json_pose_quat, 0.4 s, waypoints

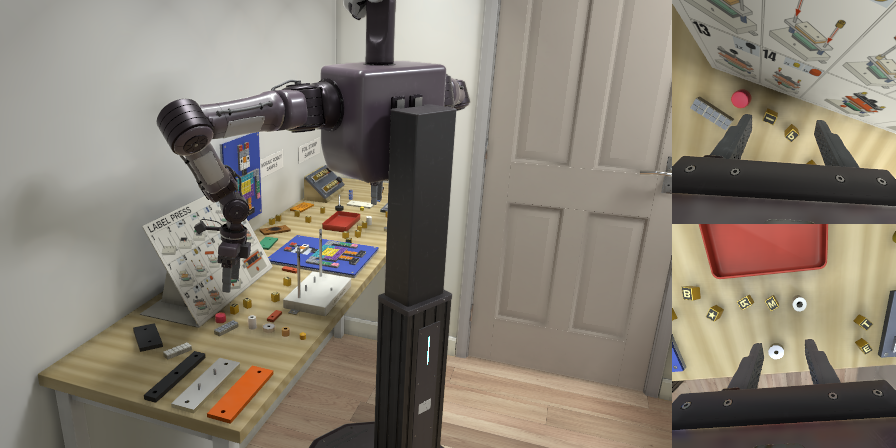R 471 -378 112, 0 0 -100, 51 -86 0, 47. L 220 357 84, 8 7 -99, 72 -70 1, 72. Base. Camera -1095 1026 766, 74 -58 -34, -61 -79 1
{"right": {"position": [0.471, -0.378, 0.112], "rotation": [0.000, -0.965, -0.264, -0.001], "gripper": 0.047}, "left": {"position": [0.220, 0.357, 0.084], "rotation": [0.017, -0.920, -0.388, -0.048], "gripper": 0.072}, "base": [0.000, 0.000, 0.000]}

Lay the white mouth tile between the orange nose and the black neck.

{"right": {"position": [0.472, -0.378, 0.112], "rotation": [0.001, -0.965, -0.264, 0.000]}, "left": {"position": [0.146, 0.490, 0.079], "rotation": [0.006, -0.985, -0.169, -0.022]}}
